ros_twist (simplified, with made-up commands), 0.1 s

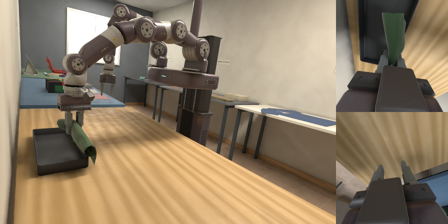R 341 -304 933, 1 0 -100, 97 -23 1, 50. L 600 260 897, 0 1 -100, -99 -17 -1, 23. Base. Camera 689 978 1145, -53 -82 -22, -85 52 12

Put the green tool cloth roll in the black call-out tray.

right_twist: {linear: {x: 0.000, y: 0.000, z: 0.000}, angular: {x: 0.00, y: 0.00, z: 0.00}}
right_gripper: {position: 0.050}
left_twist: {linear: {x: 0.000, y: 0.000, z: 0.000}, angular: {x: 0.00, y: 0.00, z: 0.00}}
left_gripper: {position: 0.018}
cmd_vel: {linear: {x: 0.041, y: -0.015}, angular: {z: -0.10}}
